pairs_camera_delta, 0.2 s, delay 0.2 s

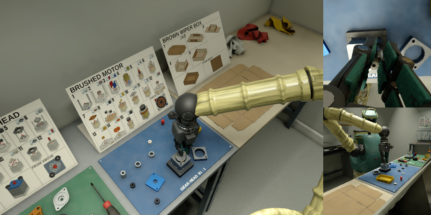R 79 151 938, -2 67 75, 93 -26 26, 14. Camera 890, 1 -67 -74

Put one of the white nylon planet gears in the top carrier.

position x=+0 y=-1 z=-1 grip=+15
